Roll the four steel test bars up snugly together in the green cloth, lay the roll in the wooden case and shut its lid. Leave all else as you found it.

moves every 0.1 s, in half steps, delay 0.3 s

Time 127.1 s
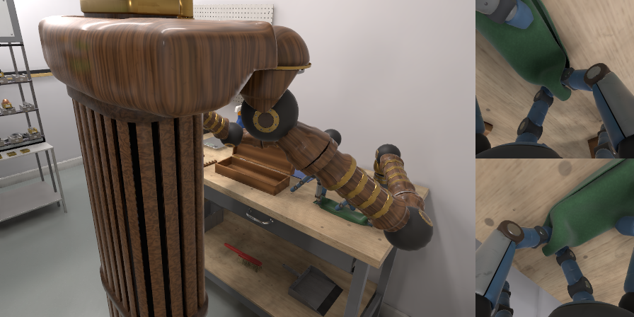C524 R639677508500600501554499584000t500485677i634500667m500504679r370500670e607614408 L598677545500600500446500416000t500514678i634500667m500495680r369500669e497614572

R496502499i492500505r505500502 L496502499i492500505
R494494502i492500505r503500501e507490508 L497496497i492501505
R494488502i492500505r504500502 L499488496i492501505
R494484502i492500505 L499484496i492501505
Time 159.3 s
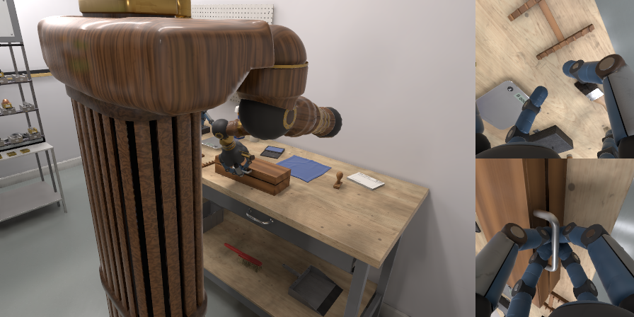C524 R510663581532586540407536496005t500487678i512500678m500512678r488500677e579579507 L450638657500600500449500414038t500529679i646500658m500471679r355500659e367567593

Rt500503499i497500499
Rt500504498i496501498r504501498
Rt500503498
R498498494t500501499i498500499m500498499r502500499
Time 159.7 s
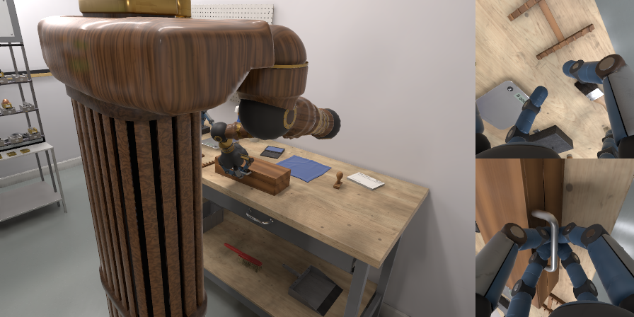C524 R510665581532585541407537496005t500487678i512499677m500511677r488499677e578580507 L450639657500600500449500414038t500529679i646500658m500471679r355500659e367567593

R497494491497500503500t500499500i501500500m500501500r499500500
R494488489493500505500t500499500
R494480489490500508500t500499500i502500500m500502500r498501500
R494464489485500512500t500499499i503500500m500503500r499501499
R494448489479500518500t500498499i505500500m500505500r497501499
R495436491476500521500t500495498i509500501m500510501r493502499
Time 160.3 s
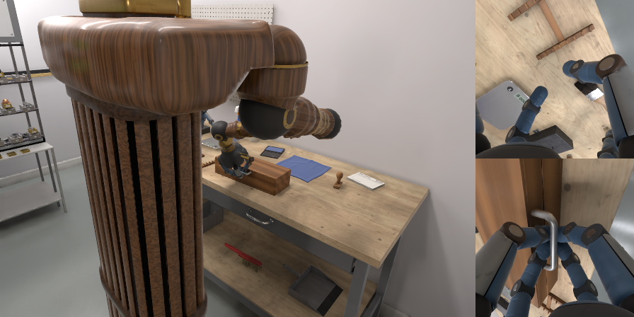C524 R510664581531587539407535495009t500484679i513499678m500512678r486498678e578579507 L450639657500600500449500414038t500529679i646500658m500471679r355500659e367567593

R495428493474500522500t500496497i509500501m500509501r493504498e510470503
R499426498473500520500t500496499m500507501r494502500
R503430501475500519500r498500501
R503444501480500516500t500500501
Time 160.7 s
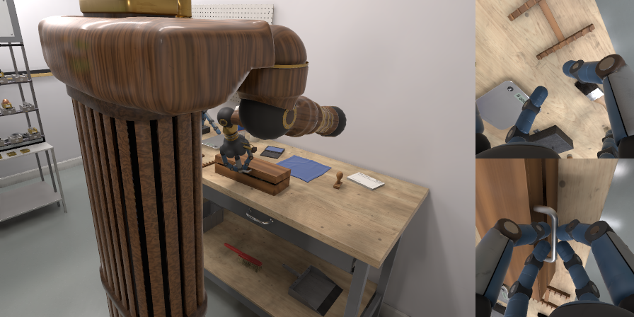C524 R508655579520594526403523491019t500479679i518500678m500518678r480498678e582576505 L450639657500600500449500414038t500529679i646500658m500471679r355500659e367567593

R502462499485500512500
R499480496
R499492496
hold
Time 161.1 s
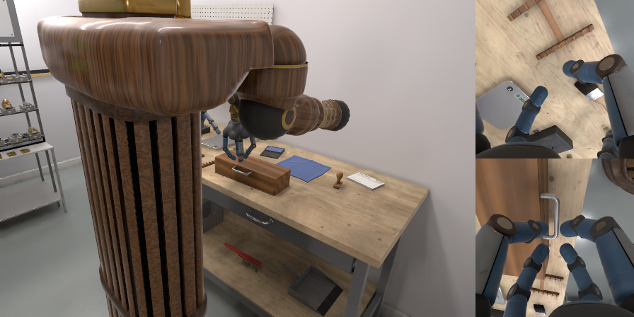C524 R508641579507599509401508488030t500475678i524499679m500524679r475500679e584571506 L450639657500600500449500414038t500529679i646500658m500471679r355500659e367567593

hold
hold
hold
hold
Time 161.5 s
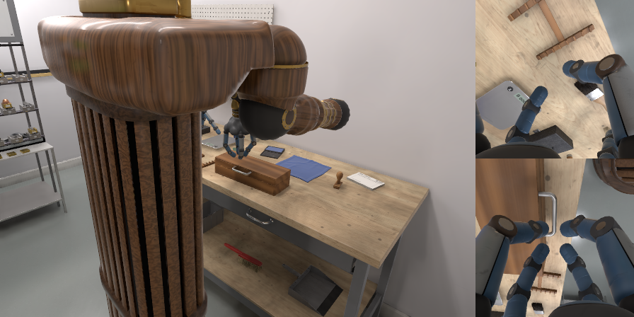C524 R508638579504600506401505488030t500475679i524499679m500525679r475500679e584570506 L450638657500600500449500414038t500529679i646500658m500471679r355500659e367567593

hold
hold
hold
hold
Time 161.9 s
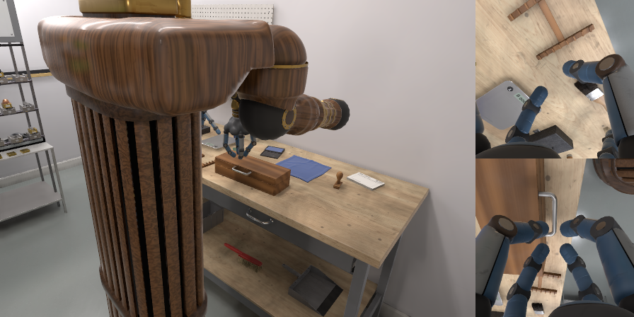C524 R508638579504600506401505488030t500475679i524499679m500525679r475500679e584570506 L450639657500600500449500414038t500529679i646500658m500471679r355500659e367567593

hold
hold
hold
hold
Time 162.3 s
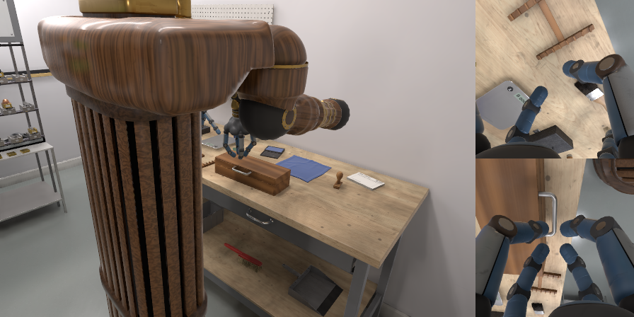C524 R508638579505600506401505488030t500475679i524499679m500525679r475500679e584570506 L450639657500600500449500414038t500529679i646500658m500471679r355500659e367567593

done
